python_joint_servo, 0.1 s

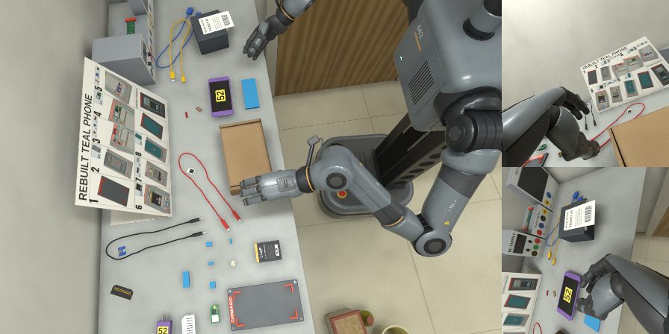R joints 70 97 -78 120 -110 33 -17, 567 -202 974, 63 72 -30, 29 -58 -76, 19, tips 16 29 124, 25 65 124, 6 65 124, -14 65 121. L joints 6 44 -8 133 12 -70 56, 577 269 1004, 47 -14 -87, -87 -26 -42, 52, tips 17 -12 123, 27 -81 125, 6 -81 124, -16 -81 121. Torso joints 604. Base. Camera 574 501 1792, 2 -34 -94, -100 6 -4
right.servo_j([1.213, 1.691, -1.360, 2.102, -1.916, 0.576, -0.292])
right.gripper.move(0.019)
right.move_thumb(0.016, 0.029, 0.124)
right.move_index(0.025, 0.065, 0.124)
right.move_middle(0.006, 0.065, 0.124)
right.move_ring(-0.014, 0.065, 0.121)
left.servo_j([0.108, 0.761, -0.147, 2.315, 0.201, -1.214, 0.970])
left.gripper.move(0.052)
left.move_thumb(0.017, -0.012, 0.123)
left.move_index(0.027, -0.081, 0.125)
left.move_middle(0.006, -0.081, 0.124)
left.move_ring(-0.016, -0.081, 0.121)
torso.move(0.604)
base.move(0.000, 0.000, 0.000)

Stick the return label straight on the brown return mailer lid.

right.servo_j([1.158, 1.754, -1.370, 2.088, -1.874, 0.492, -0.224])
right.move_middle(0.006, 0.065, 0.125)
right.move_ring(-0.015, 0.065, 0.121)
left.servo_j([0.108, 0.761, -0.147, 2.315, 0.200, -1.213, 0.971])
left.move_index(0.026, -0.081, 0.125)
left.move_ring(-0.015, -0.081, 0.121)
